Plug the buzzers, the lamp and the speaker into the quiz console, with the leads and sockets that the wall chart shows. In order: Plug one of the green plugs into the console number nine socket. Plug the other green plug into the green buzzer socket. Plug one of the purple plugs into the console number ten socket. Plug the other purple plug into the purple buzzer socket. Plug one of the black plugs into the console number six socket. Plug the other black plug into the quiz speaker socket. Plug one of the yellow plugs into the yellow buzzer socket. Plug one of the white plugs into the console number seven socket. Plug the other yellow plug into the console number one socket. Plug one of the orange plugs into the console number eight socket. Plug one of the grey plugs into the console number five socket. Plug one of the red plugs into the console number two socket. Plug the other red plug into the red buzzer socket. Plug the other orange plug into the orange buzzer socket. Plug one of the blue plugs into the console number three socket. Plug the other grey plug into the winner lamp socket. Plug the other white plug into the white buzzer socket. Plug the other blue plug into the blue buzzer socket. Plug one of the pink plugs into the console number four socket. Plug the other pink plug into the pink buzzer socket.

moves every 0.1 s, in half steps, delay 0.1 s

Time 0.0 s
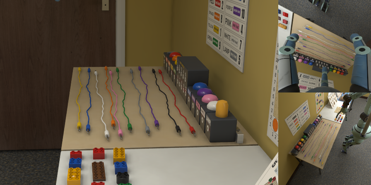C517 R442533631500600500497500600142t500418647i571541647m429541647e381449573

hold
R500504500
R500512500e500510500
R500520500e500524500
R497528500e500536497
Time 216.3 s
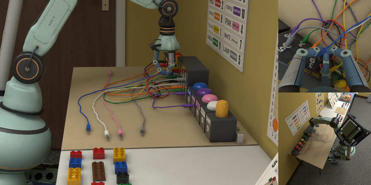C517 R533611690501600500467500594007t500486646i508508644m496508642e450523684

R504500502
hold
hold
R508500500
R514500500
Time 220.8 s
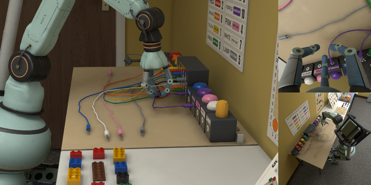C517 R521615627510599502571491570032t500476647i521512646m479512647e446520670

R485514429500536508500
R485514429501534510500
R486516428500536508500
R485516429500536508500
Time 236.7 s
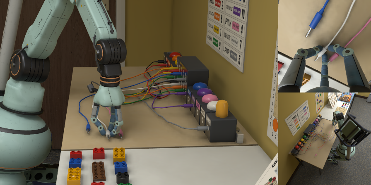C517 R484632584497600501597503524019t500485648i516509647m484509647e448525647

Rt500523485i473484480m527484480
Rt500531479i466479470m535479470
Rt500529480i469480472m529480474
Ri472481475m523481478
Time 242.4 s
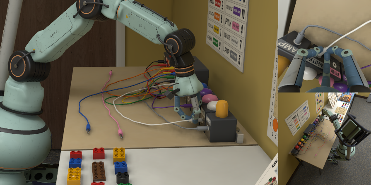C517 R551625596522598502474504596008t500488646i510509643m499510642e469543645

R506498500500500486500
R499498499
R499498499
hold
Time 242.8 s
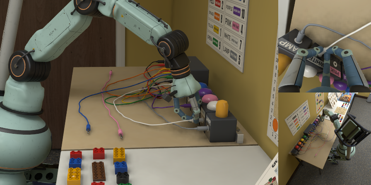C517 R551625596531595503474506596007t500487646i509509643m498509642e467540646

R500498500
hold
Rt500529481i472480476m521481478
Rt500521487i479485484m514485485
R497498500500500497500t500503496i497495497m498495498
R494498500500500494500t500491501i510502503m484503504
R494498500t500489501i512503504m483504505
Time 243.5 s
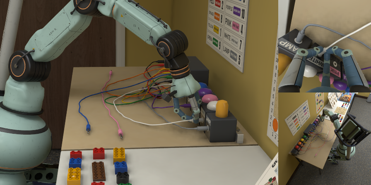C517 R551625596532595503474506596008t500487646i509509643m498509642e466539646

R496500501500500494500t500489502i514504504m485505505
R494500503t500495501i511503503m492502503
R489488503500500497500t500499500i503501500m494500501
R482474501501502499500i499500500m497499500
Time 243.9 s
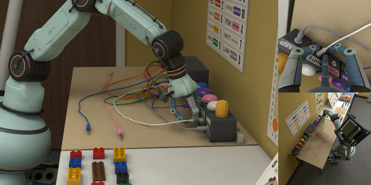C517 R550625597535593503475507596032t500475647i521512647m482513646e465537647

R469468499506512503500t500501500m499499500
R459470498508522509500
R451474497510530510500
R443482499511534509500
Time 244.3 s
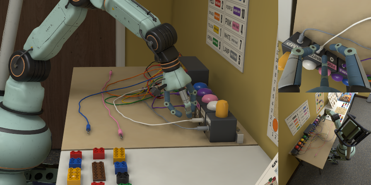C517 R544618596534594503483503599032t500476647i521512647m479512647e460533649

R439490500510534510500
R438498501511534512500
R436502500511536512500
R436504500508536511500
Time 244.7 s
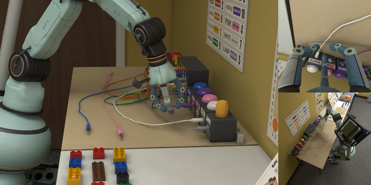C517 R531616596528596502509495599032t500476647i521512647m479512647e455528652

R436504500508536511500
R436506500508536511500
R438504499507536510500
R439504500505536511500
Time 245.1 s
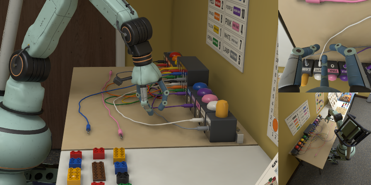C517 R518617596522598502533491594032t500476647i521512647m479512647e450524655

R435504499505536511500
R438504499505536511500
R436504500504536510500
R439506500504536510500
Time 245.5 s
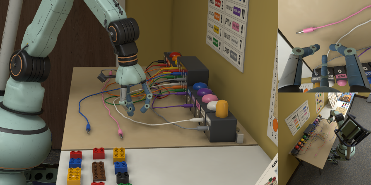C517 R503618596514599501561490579032t500476647i521512647m479511647e445521658

R436506500504536510500
R438506499503536511500
R438504499503536511500
R435504499501538510500
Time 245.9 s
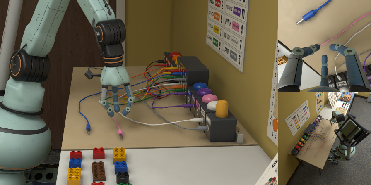C517 R489619596508600501580493559032t500476647i521512647m479511647e441519660

R436504497500536511500
R438504499500536511500
R445506500500532508500
R453504500498526507500
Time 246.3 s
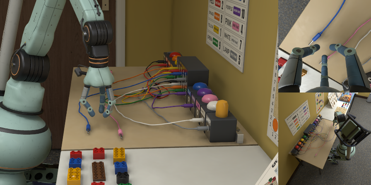C517 R475620596501600500594499535032t500476647i521512647m479511647e438517662

R467502501500520506500
R480502500501512504500
R490502498
hold
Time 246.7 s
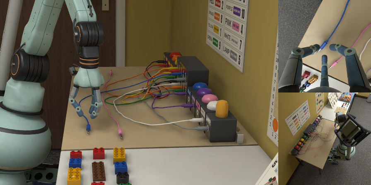C517 R467621596497600501598503520032t500476647i521512647m479511647e436516663

R500500500499500501500
hold
hold
R504510502
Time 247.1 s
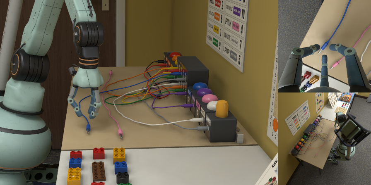C517 R467621595496600500598504519032t500476647i521512647m479511647e436516663

R506522503
R508532503501498499500
R508536503
R504536502
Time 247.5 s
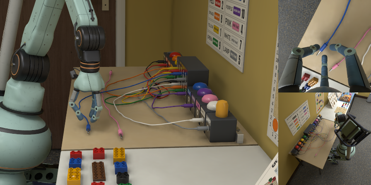C517 R468625596496600500598503520032t500476647i521512647m479511647e438517662

R500530500
R500522500
R500514500
Rm500501500
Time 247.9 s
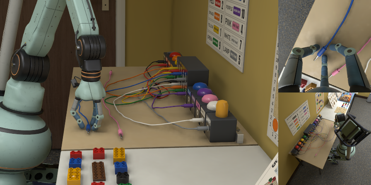C517 R468632596497600501598503520031t500476647i521512647m480511646e440518659

R499508501
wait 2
Rt500506500i496498501m503499501
hold
Rt500506500m504499501
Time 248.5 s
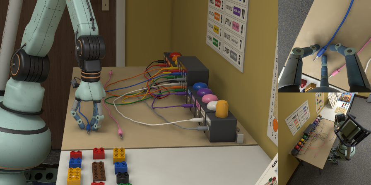C517 R468632596497600501598503520030t500477647i520511646m480511646e440518659

Rt500506500i495497500m504498500
Rt500505500i495497500m505498500
Rt500501500i495497500
Rt500502499i499500500m501500500
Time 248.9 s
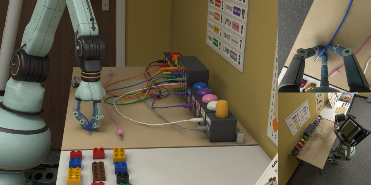C517 R468632596497600501598503520019t500484647i515509647m483509646e440518659

Rt500514493i486492491m514492492
Rt500525485i473485480m527484481
Rt500531479i466480470m534480471
Rm528481475
